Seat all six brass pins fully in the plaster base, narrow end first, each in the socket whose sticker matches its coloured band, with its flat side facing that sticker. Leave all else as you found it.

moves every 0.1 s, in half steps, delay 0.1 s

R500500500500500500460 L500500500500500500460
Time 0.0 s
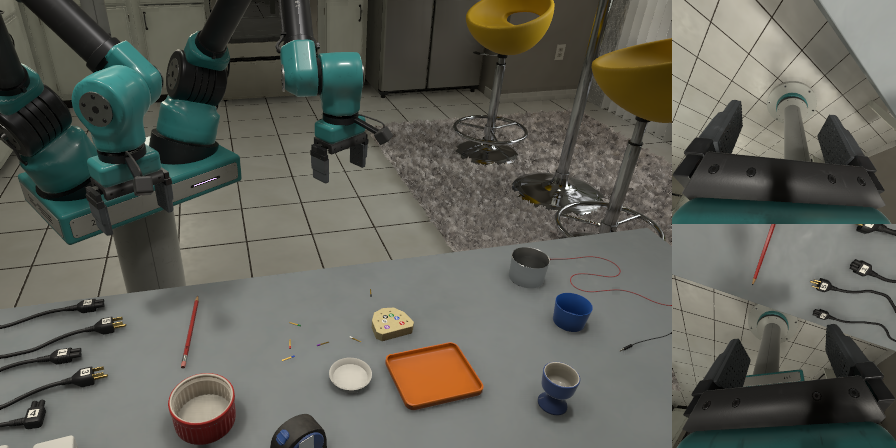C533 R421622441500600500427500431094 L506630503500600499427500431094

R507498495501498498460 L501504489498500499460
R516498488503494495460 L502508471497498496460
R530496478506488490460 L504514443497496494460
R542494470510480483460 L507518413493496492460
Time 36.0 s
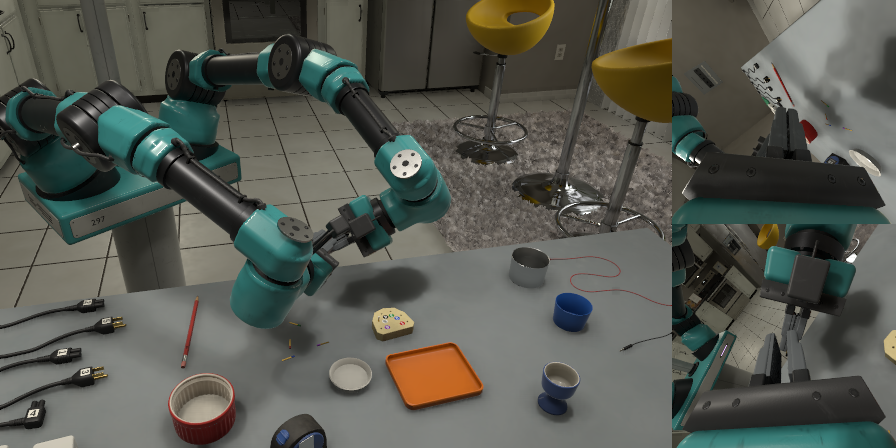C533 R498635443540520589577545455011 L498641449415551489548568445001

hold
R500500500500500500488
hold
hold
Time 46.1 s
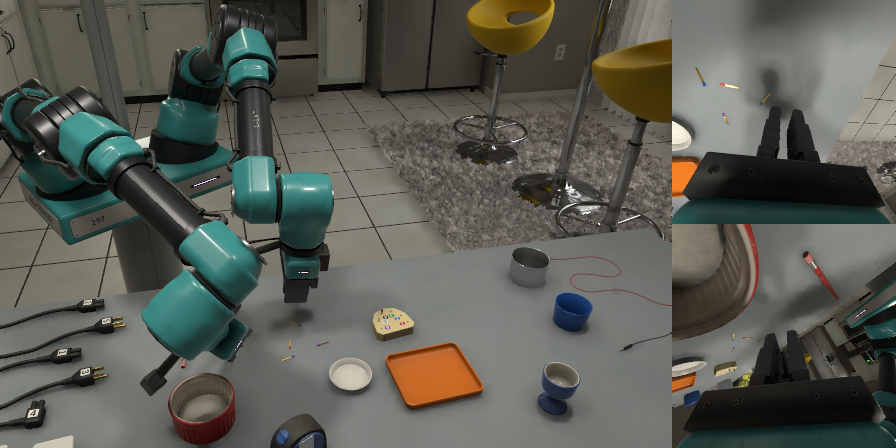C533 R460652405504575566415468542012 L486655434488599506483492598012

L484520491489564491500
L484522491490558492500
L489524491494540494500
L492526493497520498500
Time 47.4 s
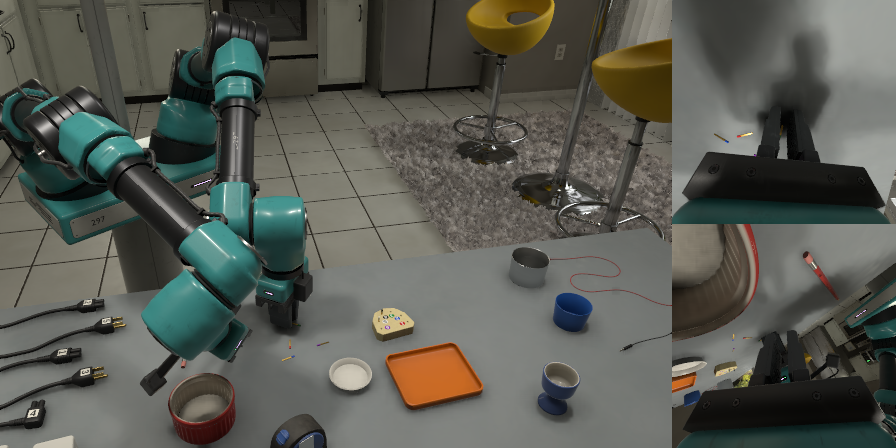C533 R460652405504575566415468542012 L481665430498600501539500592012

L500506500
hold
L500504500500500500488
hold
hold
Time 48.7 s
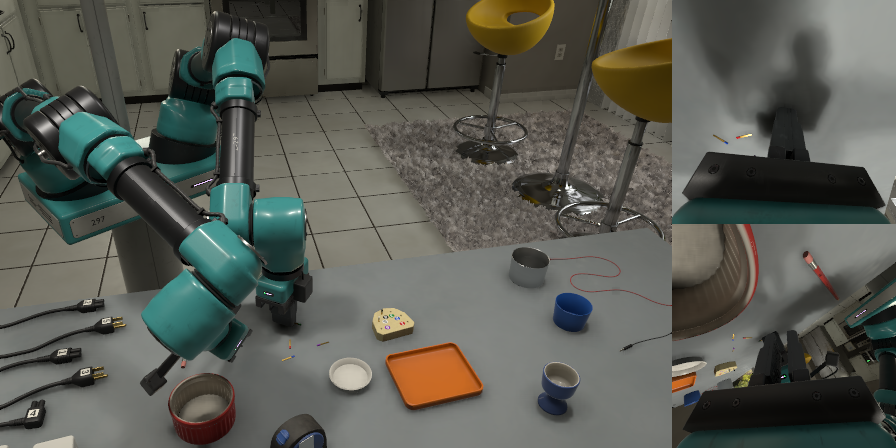C533 R460652406504575566415468542012 L481666430499600500540500592000

hold
hold
L500500500500500500500
hold
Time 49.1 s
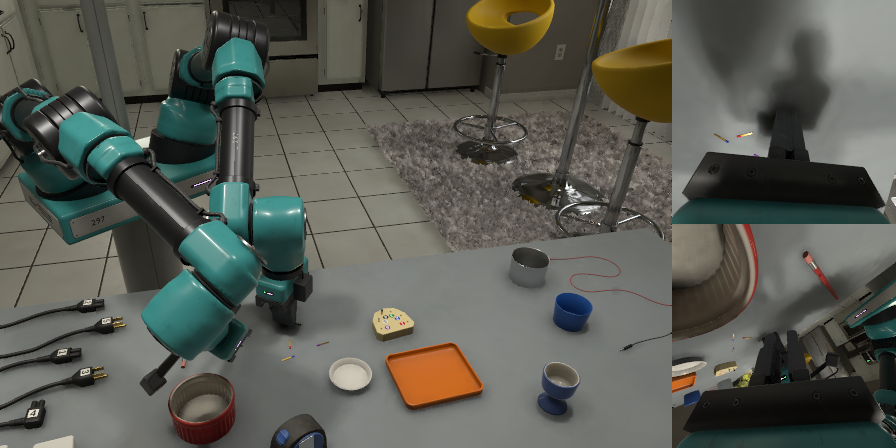C533 R460652405504575566415468542012 L481665430499600501539500592000

hold
hold
L500500500
hold
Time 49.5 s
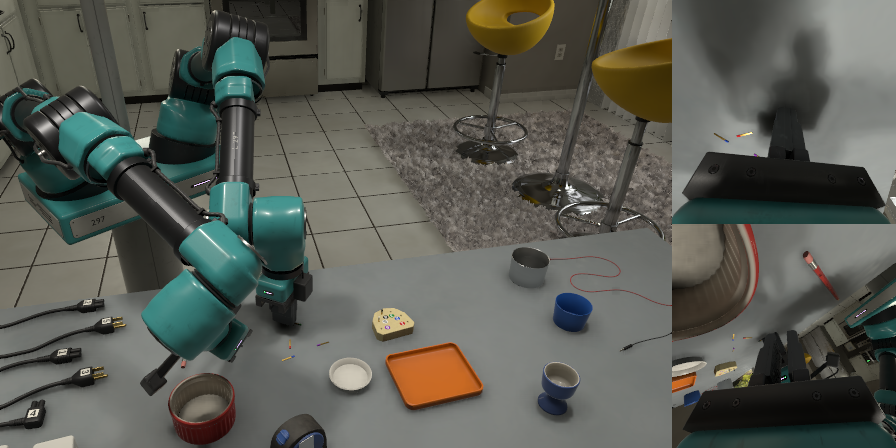C533 R460652405504575566415468542012 L481665430499600500539500592000

hold
hold
L500500500500500500512
hold
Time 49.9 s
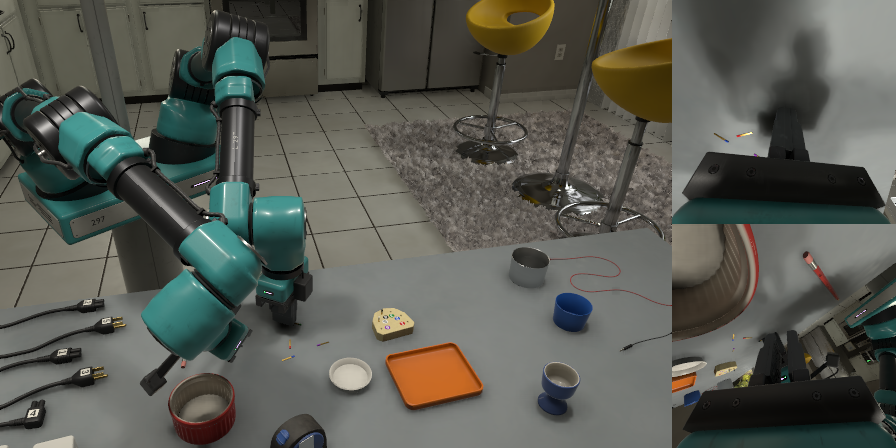C533 R460652405504575566415468542012 L481665430499600500539500592000

hold
hold
hold
L500498500
L500496500
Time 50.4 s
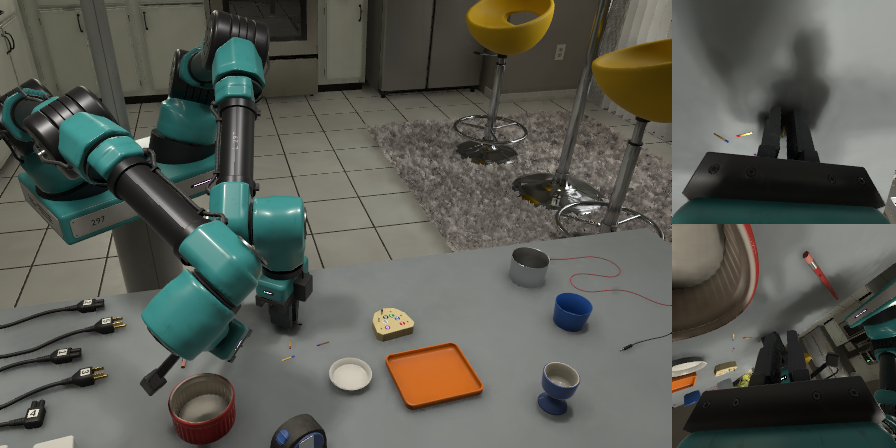C533 R460652405504575566415468542012 L481665430499600501539500592012

L500492500501500503500
L500488500
L500488500500500500500
hold
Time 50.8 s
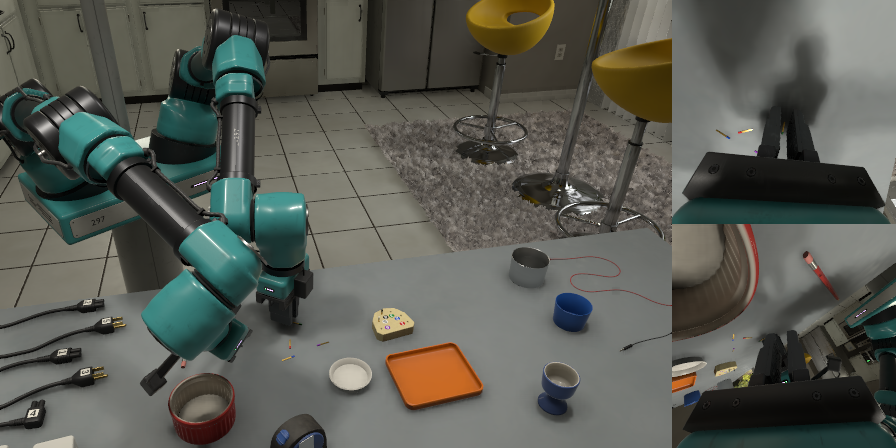C533 R460652405504575566415468542012 L481663430498600501539500592012

hold
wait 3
L500498500
hold
L500498500
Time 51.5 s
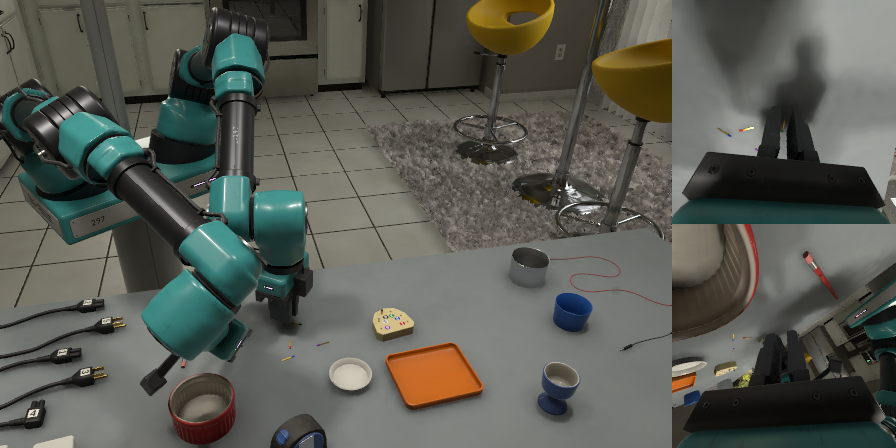C533 R460652405504575566415468542012 L481663430498600501539500592012

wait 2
L499510502502494501500
L500518504501490503500
L501518503
L502512501
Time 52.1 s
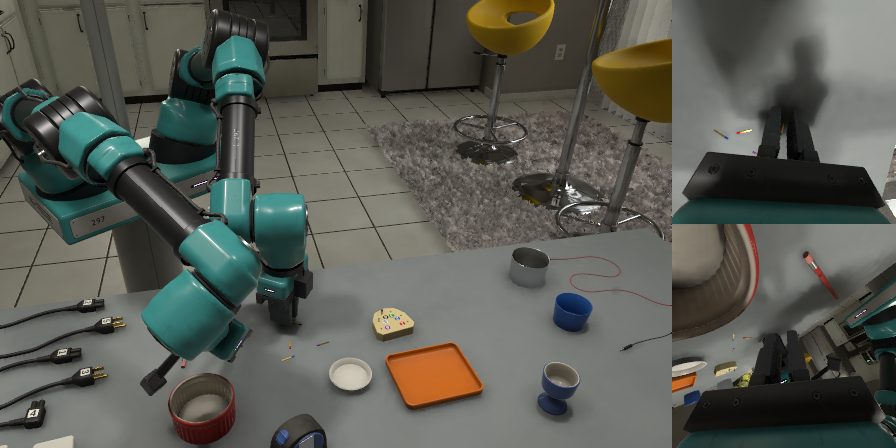C533 R460652405504575566415468542012 L481664430498600501537500593012

L500508500
L500506500
hold
hold
L500506500500500500488
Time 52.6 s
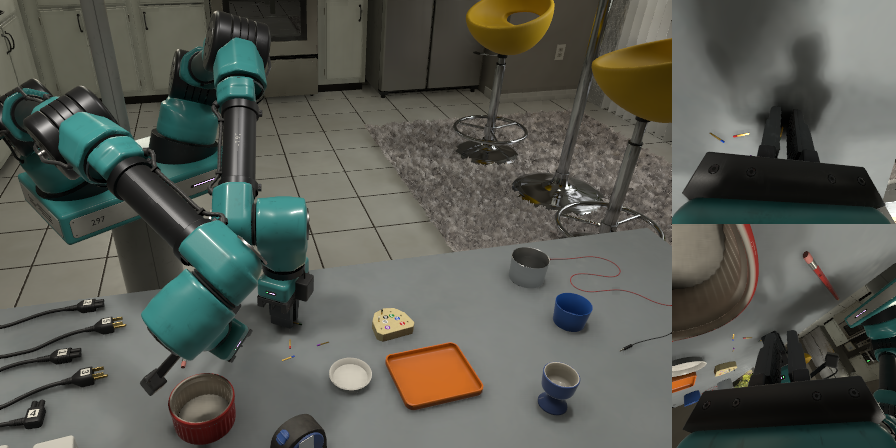C533 R460652405504575566415468542012 L481666430497600501535500594012

hold
L501506503502500501500
hold
hold
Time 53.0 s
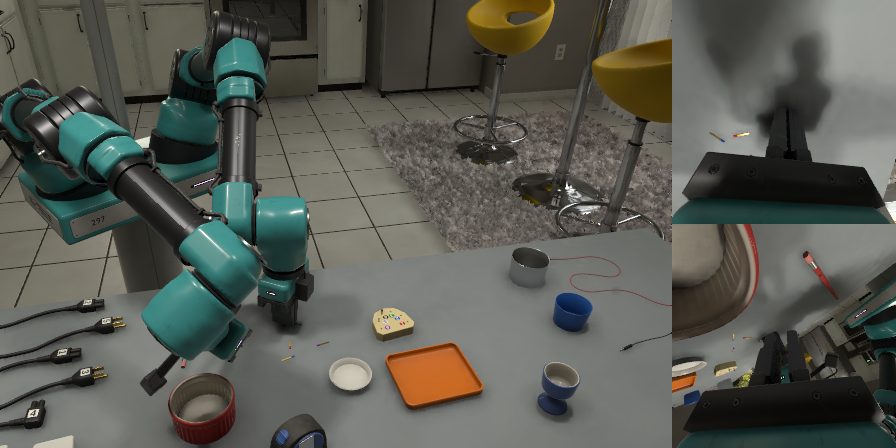C533 R460652406504575566415468542012 L481666430497600501535500594001

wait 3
L500496500
L500486500
L503476499501494503500
L505474498501484507500
L508474498498466515500
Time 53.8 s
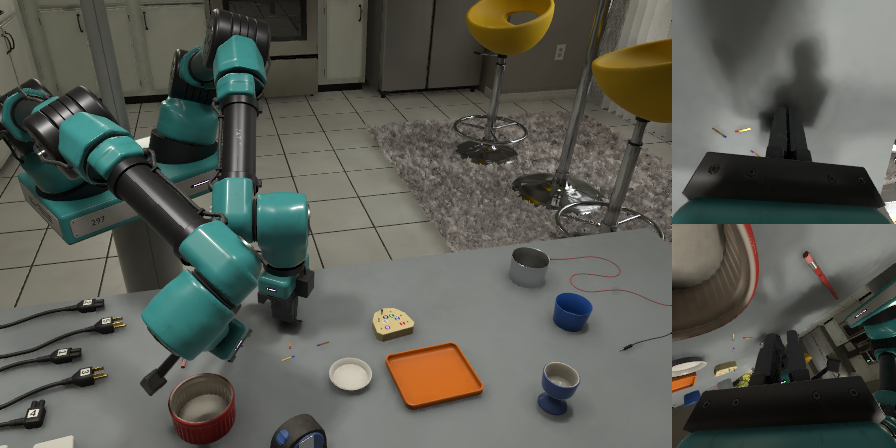C533 R460652405504575566415468542012 L481663430496600501534500594001

L511478497498448524500
L513480493501440528500
L513482493502438529500
L515484494504438530500
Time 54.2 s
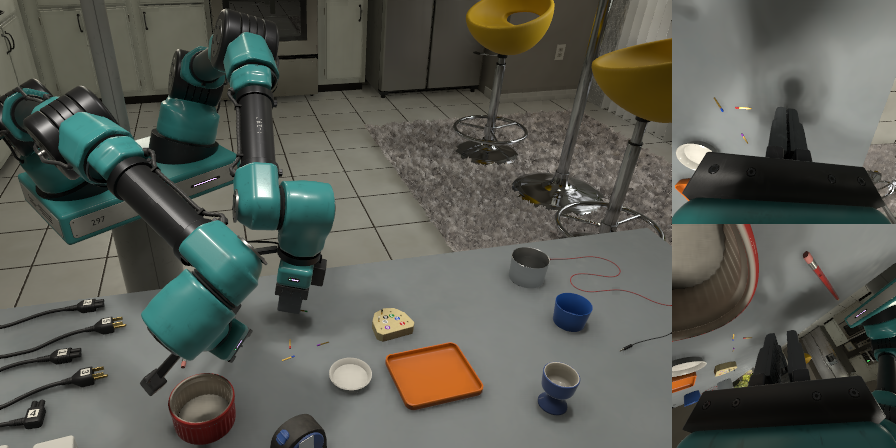C533 R460652405504575566415468542012 L483659430483599497505504600001

L517486494506438531500
L519488495506440531500
L519488495509440530500
L522490498510440531500
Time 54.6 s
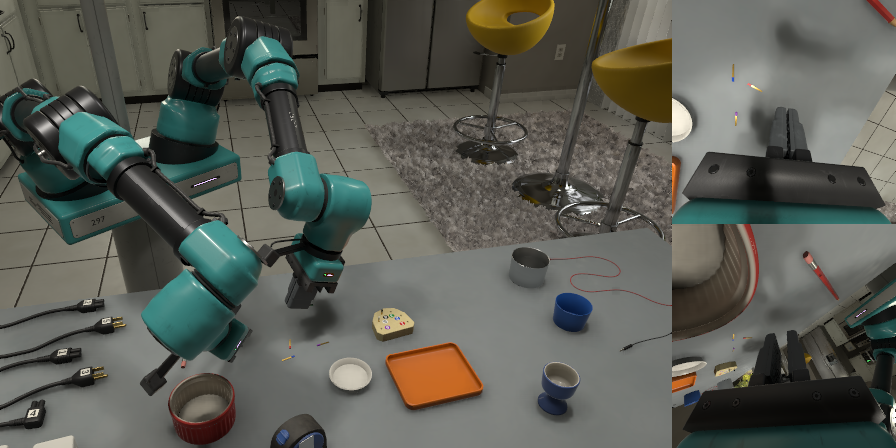C533 R460652405504575566415468542012 L487655428465593488459496591001

L522492498509440533500
L523490499511440534500
L523492499513440535500
L525494500513442535500
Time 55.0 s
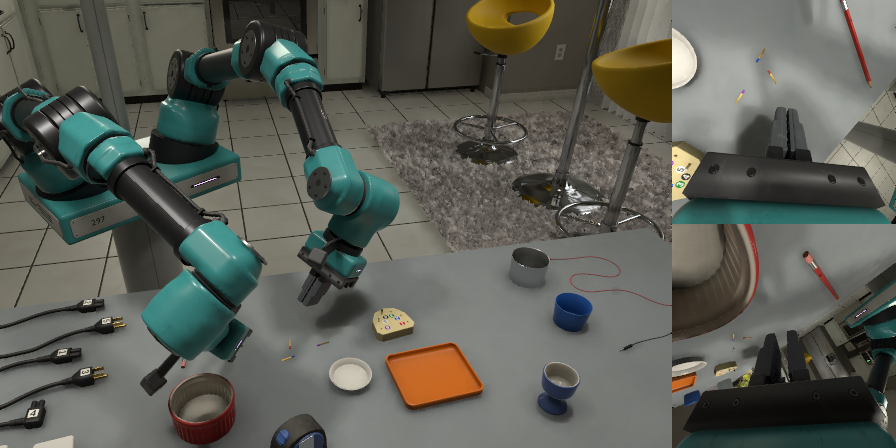C533 R460652405504575566415468542012 L492653428450583473423473558001

L524494502513444535500
L523496504515444536500
R502498501 L527498506514444537500
R515496506496494495500 L525496505515446538500
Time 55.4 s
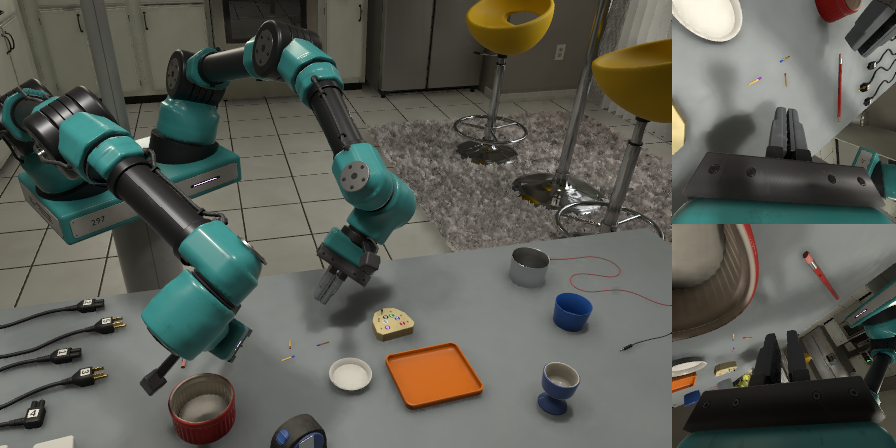C533 R460652405504575566415468542012 L497652428445572458417446517001

R525494509494488490500 L522498505515452536500
R518494508495490493500 L513500505508470523500
hold
hold
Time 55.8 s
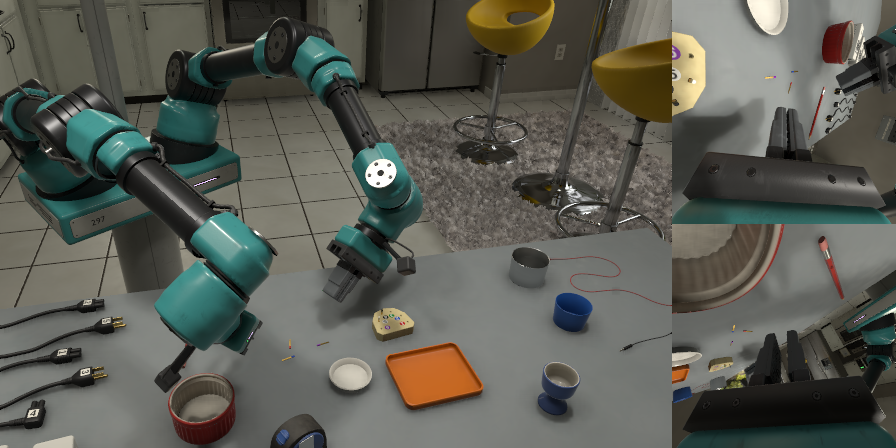C533 R463651407504577563411474538012 L502651429445563445433427485001

hold
R533492511492480486500 L510496503506478517500
R564484522482462470500 L518494508512456536500
R575480530478454465500 L524496511513448542500
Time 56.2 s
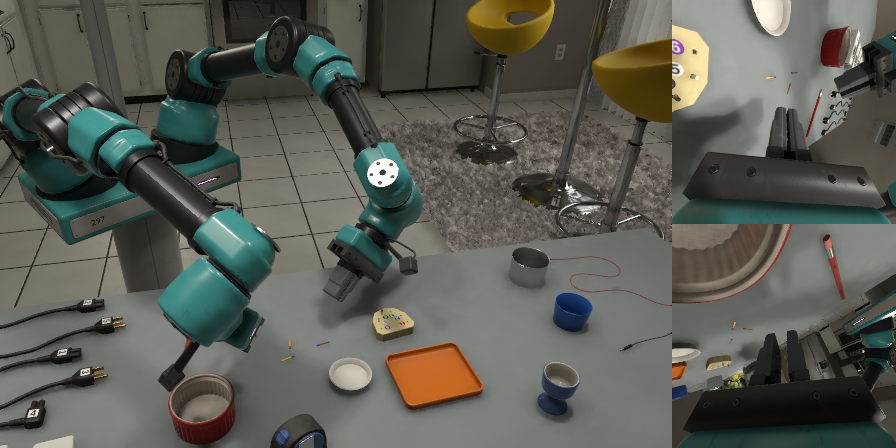C533 R466650407504579562408478533012 L502651429445561443438424479001

R568478526478454465500 L519500511515450543500
R570478527476452464500 L521502512513450546500
R566480525475452463500 L520502513513450546500
R564480529476452461500 L518504512513450546500
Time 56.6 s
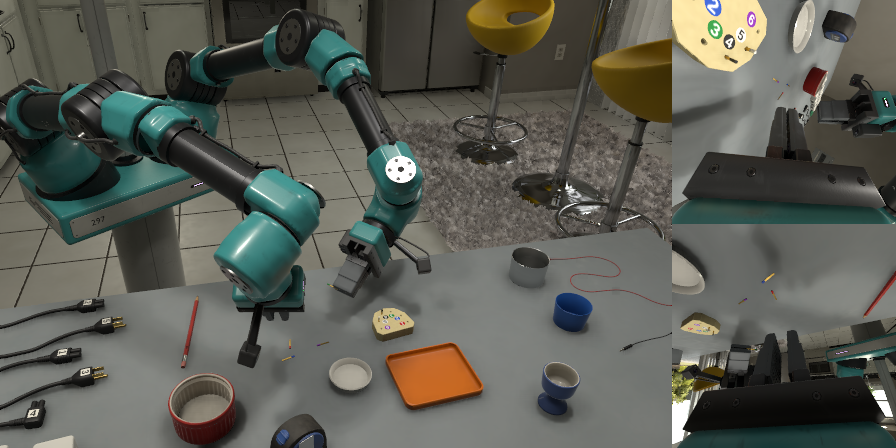C533 R482645413506587549400507499012 L507651432452550428479414454001

R562480528477452462500 L516502513512452548500
R558482528476454464500 L516502513511454550500
R557482529476454464500 L514502512510454549500
R557480529477452462500 L513502514509454550500
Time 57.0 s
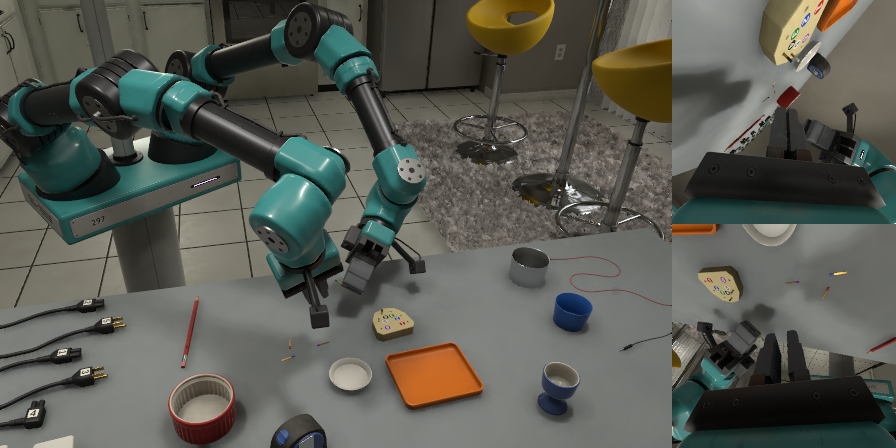C533 R495641419516592537413531461012 L511651435464542417529421447001

R555484528477452462500 L512500511509456550500
R552484531476452461500 L510500510508454552500
R549486532475452463500 L509502512506456551500
R547486531476452461500 L509500512503456552500
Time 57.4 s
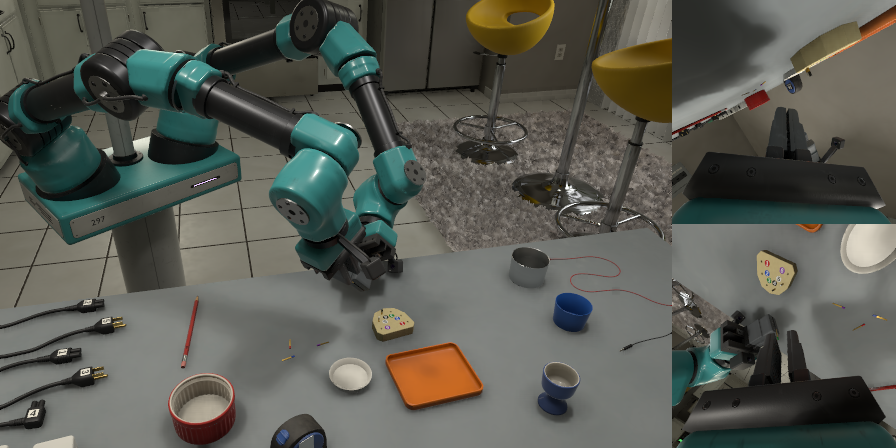C533 R508638426530591528445541427012 L513652437479537409573445461001

R546490532477452462500 L510498510503456552500
R540496531478456465500 L511496509501458551500
R533502527481460469500 L511496509499462547500
R522508522487472479500 L509498505499472534500
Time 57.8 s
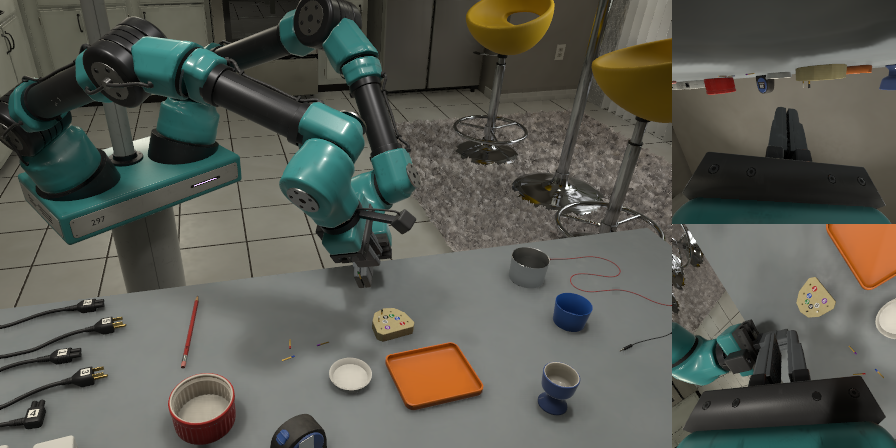C533 R517635432543586526481537409012 L515651439494534406596475485001

R514512517492486489500 L505498503500484521500
R507510508 L502498501500492509500
hold
hold
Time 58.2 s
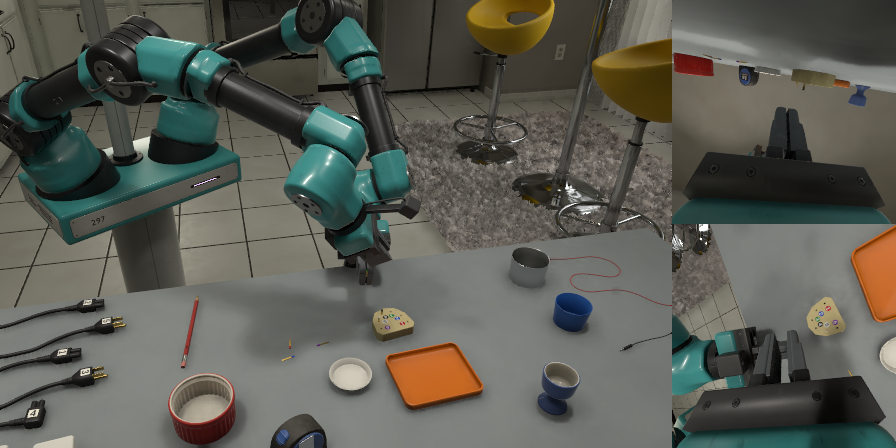C533 R521637436550582526502529404012 L517651440504534406600498504001

R499500502
hold
hold
R495506497500494496500
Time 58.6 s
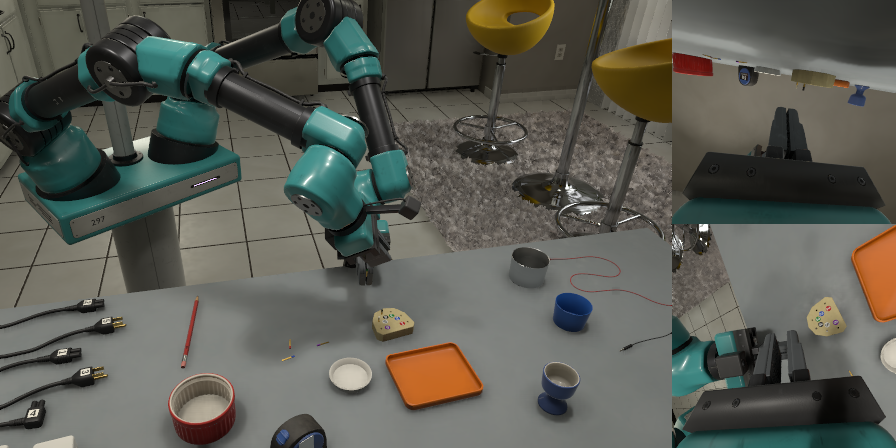C533 R521638436550582527502529404012 L517651440504534406600498504001

R492514498498492495500
R493524501499494497500
R498528508501498498500
R499524506
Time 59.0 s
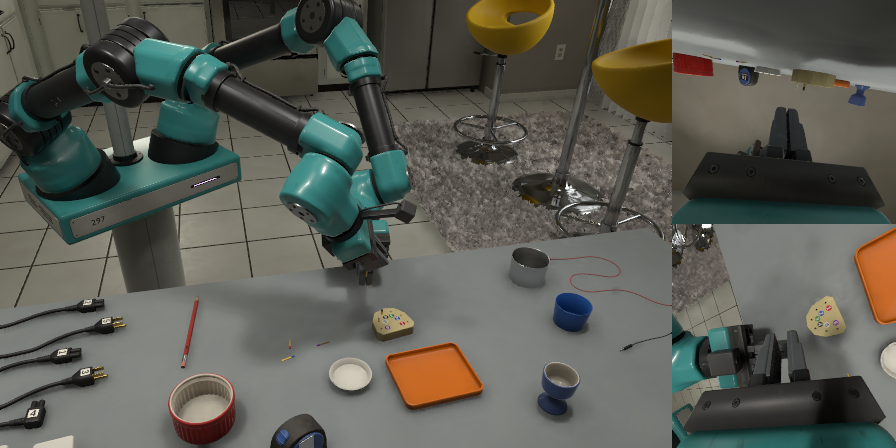C533 R520640436551581528507529404012 L517651440504534406600498504001

R500514504
hold
hold
R500500500500500500488
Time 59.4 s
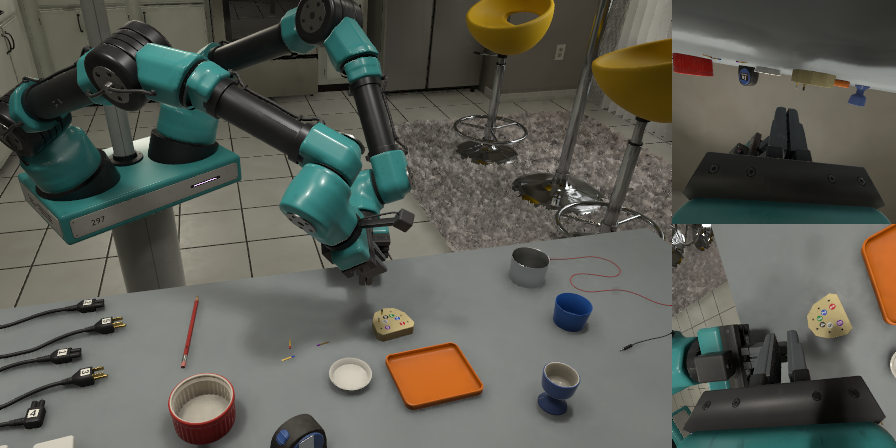C533 R520644438551581529507529405012 L517651440504534406600498504001

hold
hold
hold
hold
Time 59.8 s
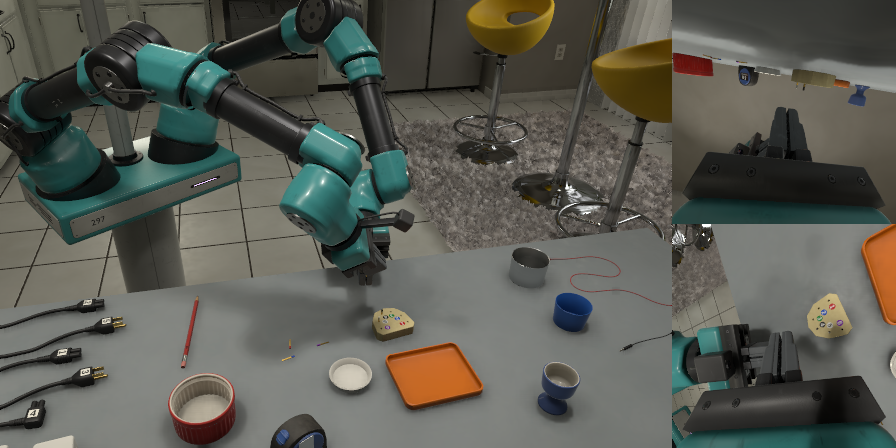C533 R520644438551581529507529405001 L517651440504534406600498504001

hold
L500500500499500502510
L500500500499500502508
L500500500500500500500
hold
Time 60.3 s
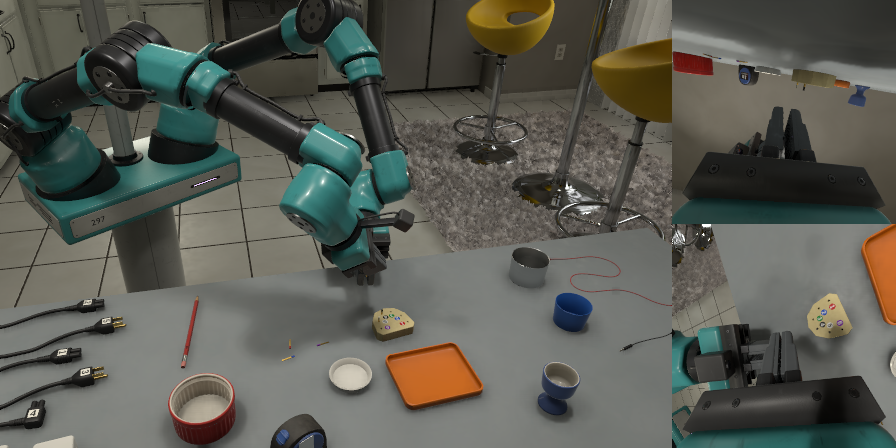C533 R520644438551581529507529405001 L517651440504533406600499504008

R501496498 L500500504
R500488496 L499498513
R504486493497500501500 L498496524501502498500
R511492492493500501500 L495492529501506494500
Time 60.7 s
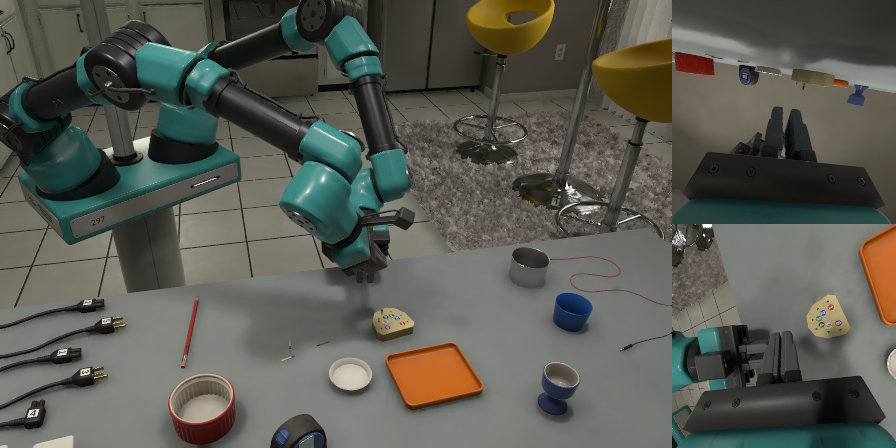C533 R520642437551581528507529405001 L517650442504533406600498504008

R522508489483500502500 L488486539501516482504
R534526484472500501500 L478476547502528467500
R540540486468498500500 L470474550504538456500
R539552487470498501500 L468474546503540454500
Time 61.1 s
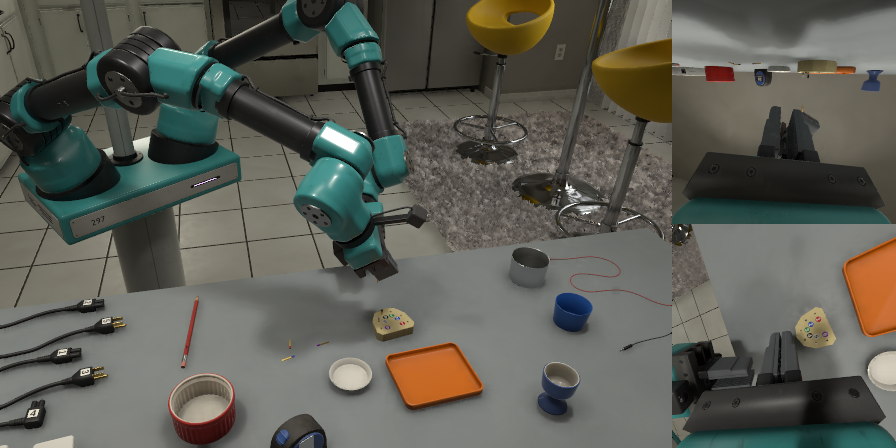C533 R525646434550585516507514401001 L513647451496535406597480488012

R529548489477500501500 L470478538502534463500
R515536494487502499500 L477484526502522476500
R505520498 L485490515503512486500
R503508499497500501500
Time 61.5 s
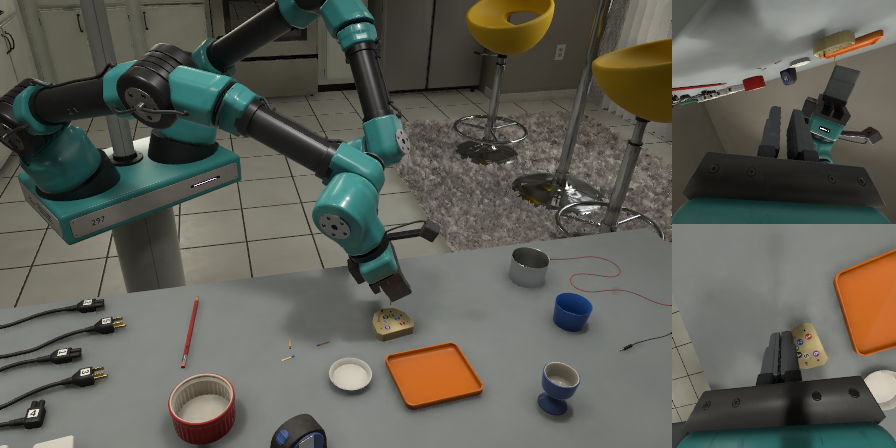C533 R530655432550587504508501400001 L507643459485539409585458468012

L497498501
hold
hold
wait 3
R500506500501498498500
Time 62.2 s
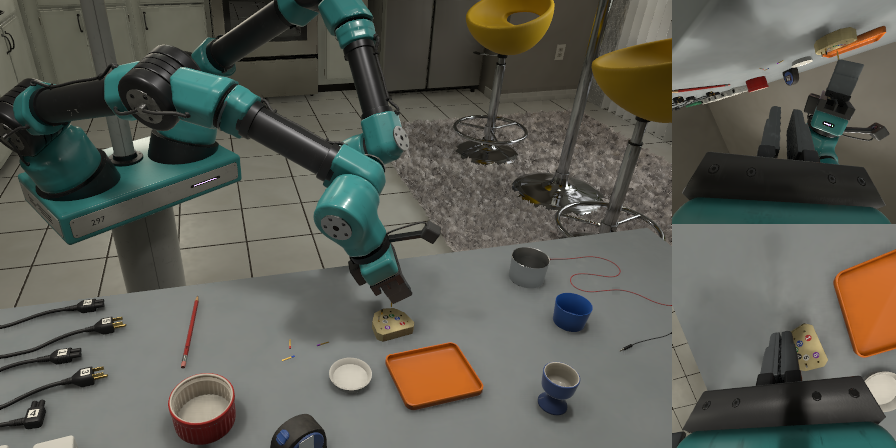C533 R531655432549587504508500400001 L507642459485540409584457467012

R498510499502498497500
R498510499
R500506500
R500506500
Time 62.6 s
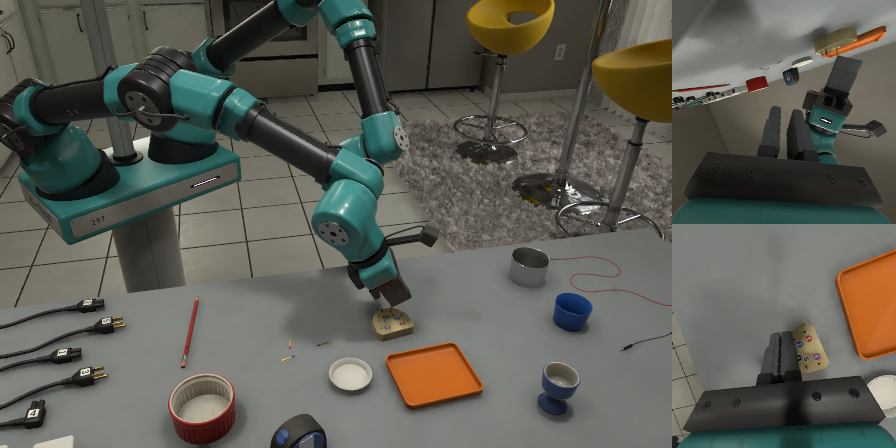C533 R530657432551586505508500400001 L507642459485540409584457467012

R500506500
R500506500
R500506500
R500504500
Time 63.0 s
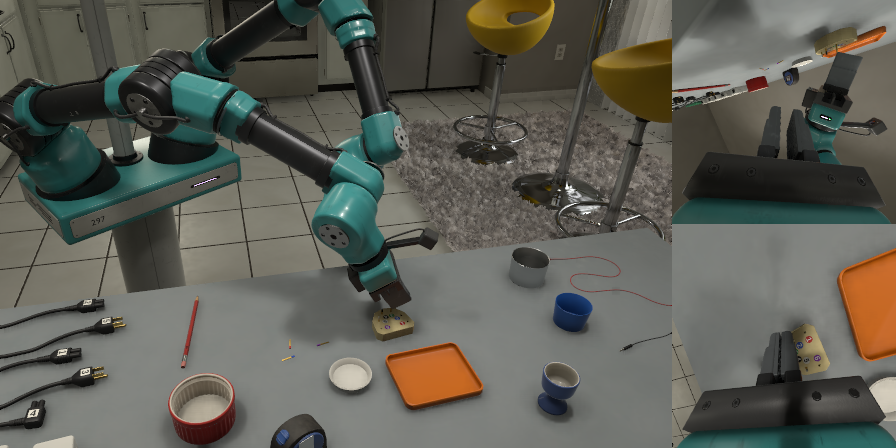C533 R530658432551586505509500400001 L507642459485540409584457467012

hold
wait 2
R500504500
R500508500
R500512500
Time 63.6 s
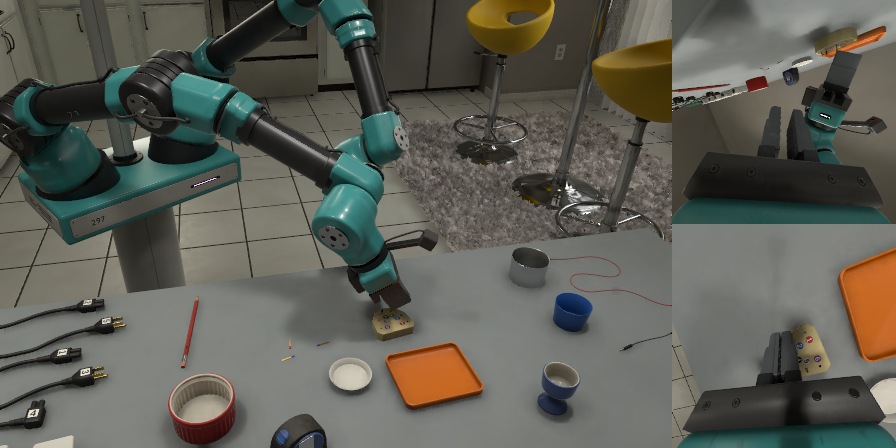C533 R530659432551586505509500400001 L507642459485540409584457467012

R500510500
R500512500
R500512500
hold
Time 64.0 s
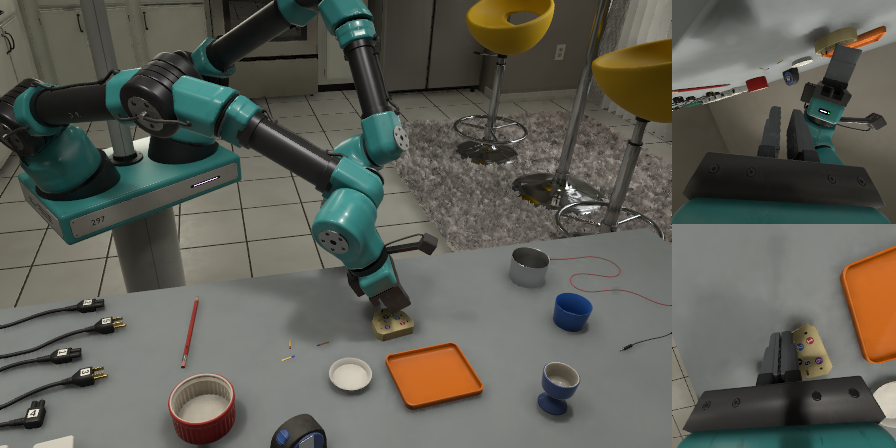C533 R530661432551586505509500400001 L507642459485540409584457467012

hold
R500506500
R500502500500500500510
R500502500500500500508
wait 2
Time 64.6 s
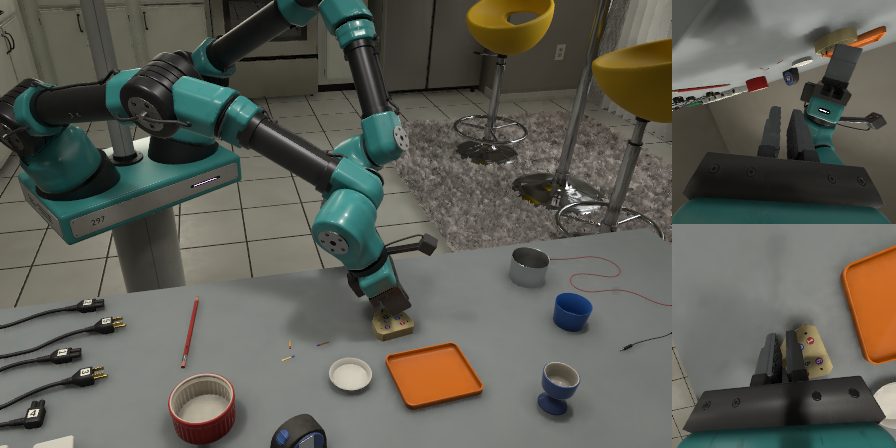C533 R530661432551586505509500400007 L507642459485540409584457467012

hold
hold
R500490500 L500502496494508494500
R498478499500498500500 L500502491487516486500
R490472497497494501500 L501502487480526478500
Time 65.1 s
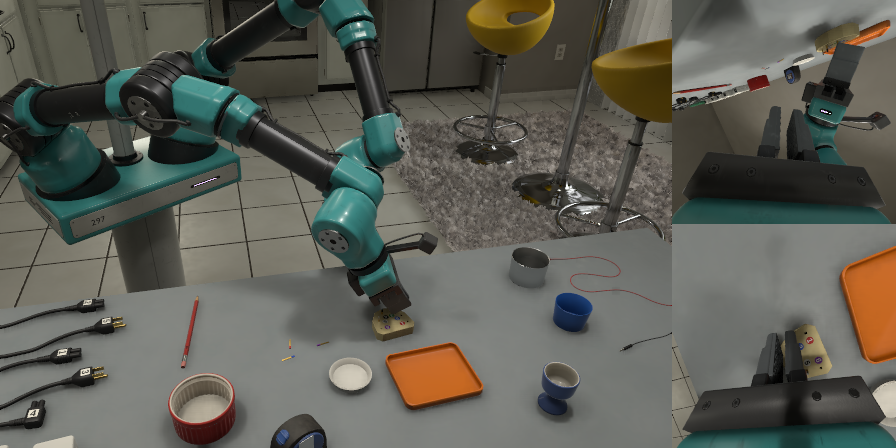C533 R530659432551586505509500400007 L507642458482537409581454465012

R480472496495486504504 L503500483474536469500
R463478493491468509500 L502502480470540463500
R447484489486448513500 L501500482468542462500
R439492487482440515500 L499498481468542464500
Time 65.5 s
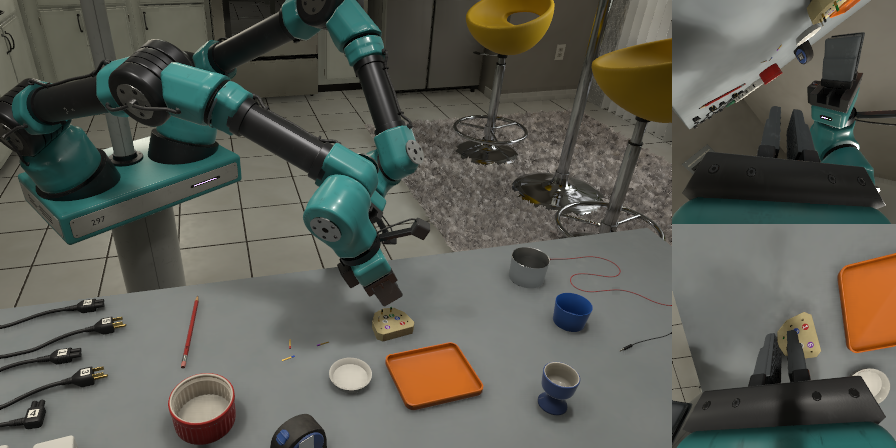C533 R524654431546589509526496404011 L507642455465526410556429458012

R436496487482436515500 L499498481468542464500
R434500486482436515500 L496496482469540465500
R433504485481436517500 L495496484470540463500
R431506485481436517500 L495496484468542462500
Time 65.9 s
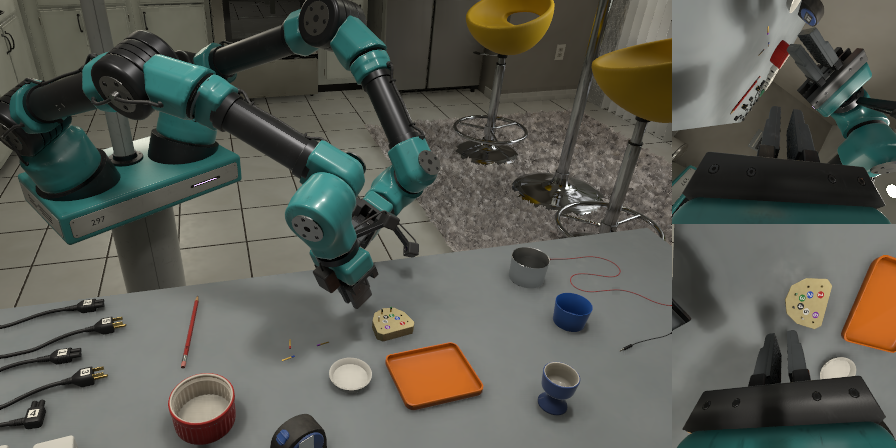C533 R510653428529595514569489428011 L507642451443518419520408465012

R429512484481436517500 L494496485468542462500
R430514482482436515500 L493496484469542465500
R432518483482436515500 L491496483469542465500
R435524482482440515500 L490498485471540466500
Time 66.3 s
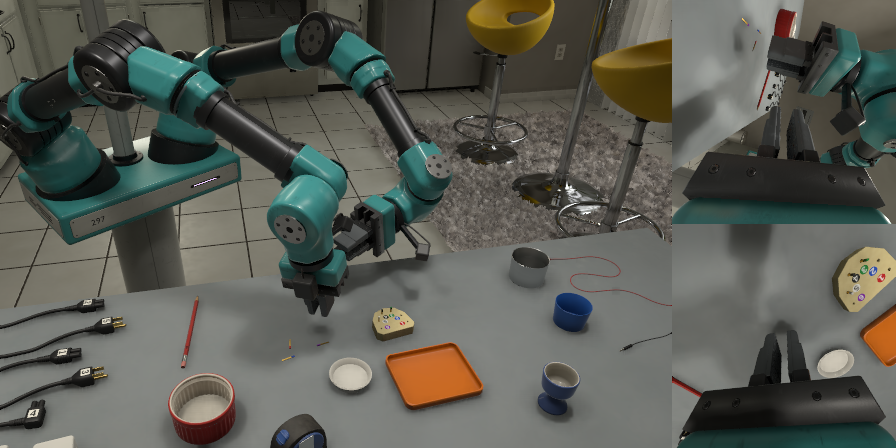C533 R495656424511599511595492471011 L505641448425520437485402488012

R442528484483446514500 L491498488473536467500
R459528487488464509500 L492498489480526475500
R477524492494482506500 L495500493487516486500
R492516498 L497500496494508494500
